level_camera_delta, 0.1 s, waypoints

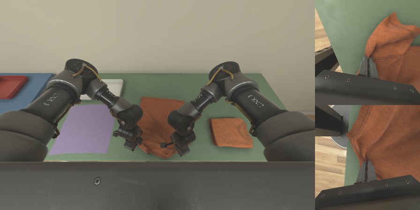R 109 680 146, 0 100 0, -43 0 90, 3. L -121 681 172, 0 100 0, 38 0 92, 3. Base. Head 0 57. Camera 696, 0 84 54, 100 0 0

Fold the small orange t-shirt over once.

R501500501500500500497 L500501500500499500502 B500500501 E499500
